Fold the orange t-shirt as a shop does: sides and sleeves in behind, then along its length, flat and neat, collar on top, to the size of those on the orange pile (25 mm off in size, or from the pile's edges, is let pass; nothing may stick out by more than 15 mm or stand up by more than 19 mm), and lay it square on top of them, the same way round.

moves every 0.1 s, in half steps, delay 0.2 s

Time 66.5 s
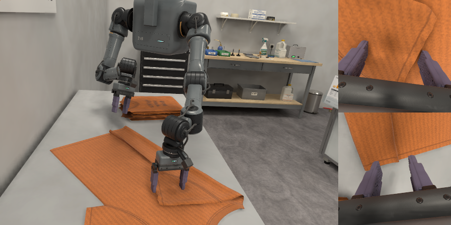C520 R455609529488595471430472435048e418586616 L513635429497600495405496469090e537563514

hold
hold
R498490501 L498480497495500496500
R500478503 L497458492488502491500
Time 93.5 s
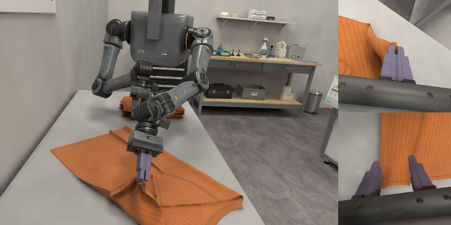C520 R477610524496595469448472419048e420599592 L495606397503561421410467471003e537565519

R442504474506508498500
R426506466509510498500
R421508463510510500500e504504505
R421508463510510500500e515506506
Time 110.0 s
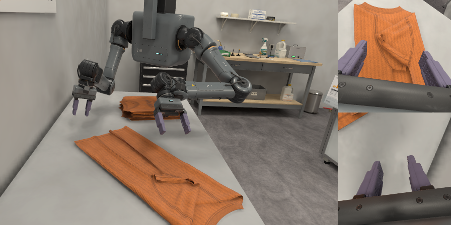C520 R410615527482598490415479452045e419601614 L518596456530562427413486453094e586569524

hold
L500504490506496501495
L503508480514490505485
L504514472519486508500
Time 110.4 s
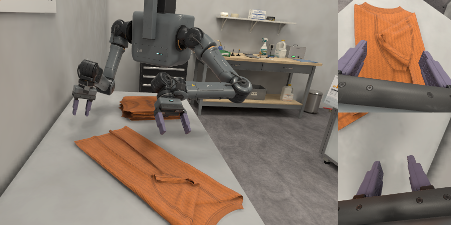C520 R410615527482598490415479452045e419601614 L518596455530563429413487452094e585571524

L505520464525482509475
L506524462527480509500
L505526464527480509489
L503526465526480508500
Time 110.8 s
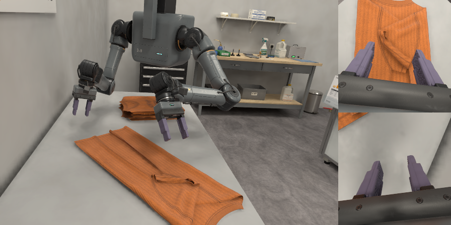C520 R410615527482598490415479452045e419601614 L519600448534577446422491439069e572582526

L503526468525480509493
L501526472521478511500
L500524474520476513493
L500524474517474515500
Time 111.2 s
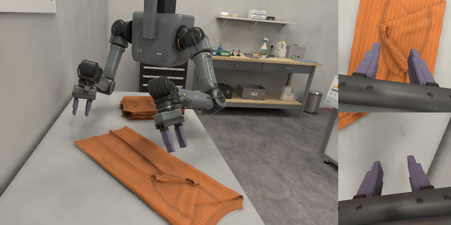C520 R410615527482598490415479452045e419601614 L520606440534588467433499426051e556585523

L500524474515472516494
L500524474514472515500
L499526476514474515494
L499528476512472516500
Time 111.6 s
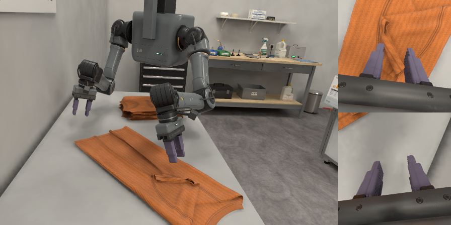C520 R410615527482598490415479452045e419601614 L520612435528595486450502413038e545583518

L499526478512472516493
L498526481514474515500
L498526484515472516494
L497524490515472516500
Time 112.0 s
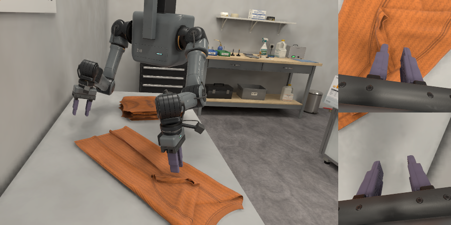C520 R410615527482598490415479452045e419601614 L520618430518598502469507405025e535577513

L496526495513474513500
L497544500507484510500
L497560500
L498556501500498500500
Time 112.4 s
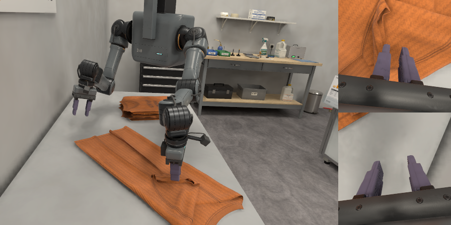C520 R410615527482598489415479452045e419601614 L519625428506599513485514402019e529570509

L500540500e489490496
L500520497
L499506498
L500502500500500500497
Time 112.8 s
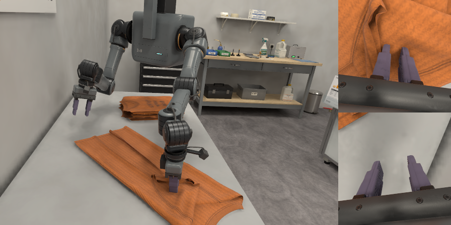C520 R410615527482598490415479452045e419601614 L519635428506599514486514402019e526568508

L501502502
hold
L500502500500500500509
hold
hold
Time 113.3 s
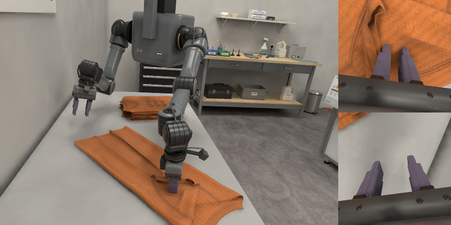C520 R410615527482598490415479452045e419601614 L519635428506599514486514402017e526568508

hold
hold
hold
hold
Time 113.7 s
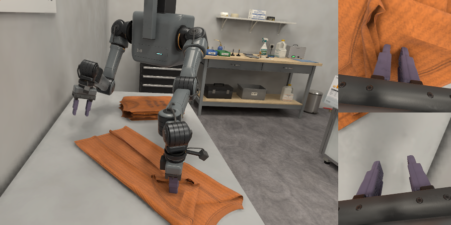C520 R410615527482598490415479452045e419601614 L519635428505599514486514402018e526568508

L501502504498500501507
L502502506496500501513
L502504509
L502502509497500500506
L502502509496500501500
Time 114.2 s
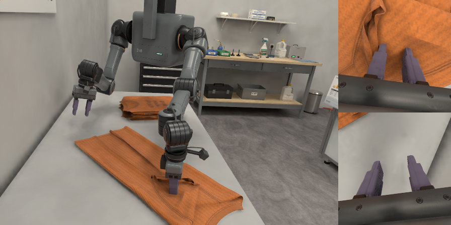C520 R410615527482598490415479452045e419601614 L519635429505599511486512402031e527572510

L502504509496500501509
L501504512
L501502512497500500509
L501502512
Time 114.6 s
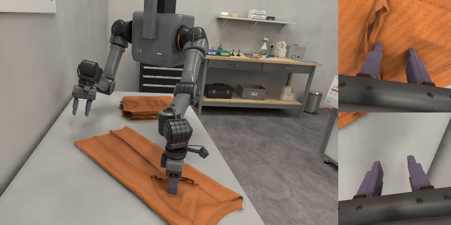C520 R410615527482598490415479452045e419601614 L519635431505600508486509401045e529577514

L503504513498500501510
L503502513498500501500
L503504513497500500510
L501504512
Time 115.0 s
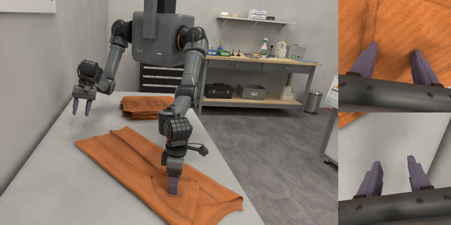C520 R410615527482598490415479452045e419601614 L520635433504600506486507401064e530581517

L501502512500500500509
L503502513500500500500
L503504513500500500510
L503504513500500500500
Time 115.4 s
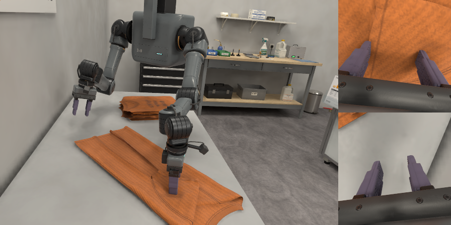C520 R410615527482598490415479452045e419601614 L520635435504600504486505401083e532584520

L501502512
L502502509500500500500
hold
hold
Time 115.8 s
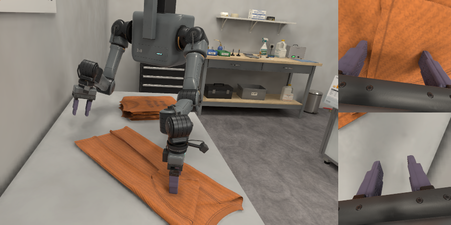C520 R410615527482598490415479452045e419601614 L520635437504600503486504401093e533587522

hold
R500498500 L500500500
R500488500e500488500 L501490502e498484497
R500474500e500474500 L501476502e499472498
R500462500e500464500 L500462500e499462498
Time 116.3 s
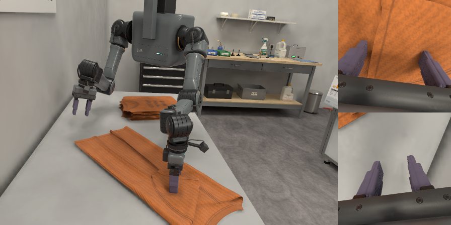C520 R410614527482598490415479452045e419600614 L521634438504600503486504401093e533585522

R500454500e499460498 L499454498e502460499
R500452500e499458496 L499450498e502458499
R500454500e500458497 L500454500e502458499
R500458500e500460500 L500458500e500458500
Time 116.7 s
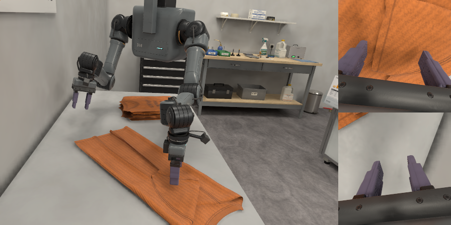C520 R410604527482598490415479452045e419592613 L520624438504600504486504401093e534577521

R500460500e500460500 L500460500e500460500
R500462500e500460500 L500460500e500460500
R500460500e500460500 L500460500e500460500
R500460500e500460500 L502460499e500460500
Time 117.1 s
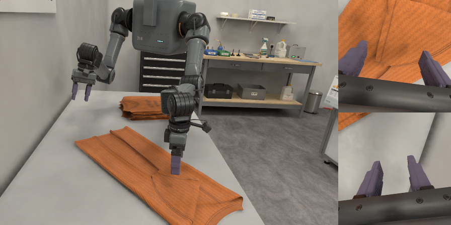C520 R410594527482598490415479452045e419583613 L520615438504600504486504401093e534568521

R500462500e501460502 L500462500e500460500
R500462500e501460502 L500462500e498460501
R500462500e500460500 L500462500e500460500
R500462500e500460500 L500460500e500460500
